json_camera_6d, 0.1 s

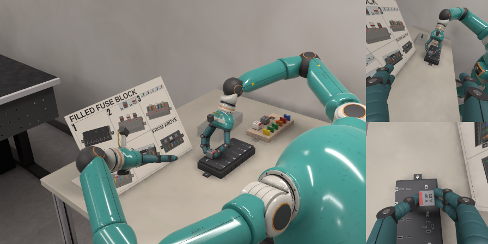R 103 104 1410, -30 95 13, -74 -32 60, 22, tips 0 -20 145, 12 19 146, -12 19 146. L -94 98 1143, 52 2 85, 85 2 -52, 126, tips 0 75 145, 12 -74 147, -12 -74 147. Base. Camera 814, -4 -88 -47
{"right": {"position": [0.103, 0.104, 1.410], "rotation": [-0.606, -0.082, -0.791, -0.737, -0.316, 0.597], "gripper": 0.022, "thumb": [0.000, -0.020, 0.145], "index": [0.012, 0.019, 0.146], "middle": [-0.012, 0.019, 0.146]}, "left": {"position": [-0.094, 0.098, 1.143], "rotation": [0.032, -0.999, 0.009, 0.853, 0.023, -0.522], "gripper": 0.126, "thumb": [0.000, 0.075, 0.145], "index": [0.012, -0.074, 0.147], "middle": [-0.012, -0.074, 0.147]}, "base": [0.000, 0.000, 0.000]}

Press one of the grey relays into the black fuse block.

{"right": {"position": [0.103, 0.102, 1.409], "rotation": [-0.606, -0.081, -0.791, -0.738, -0.316, 0.597], "gripper": 0.007, "thumb": [0.000, -0.004, 0.138], "index": [0.012, 0.006, 0.142], "middle": [-0.012, 0.006, 0.141]}, "left": {"position": [-0.094, 0.098, 1.143], "rotation": [0.033, -0.999, 0.009, 0.853, 0.023, -0.522], "gripper": 0.126, "thumb": [0.000, 0.075, 0.145], "index": [0.012, -0.074, 0.147], "middle": [-0.012, -0.074, 0.147]}, "base": [0.000, 0.000, 0.000]}
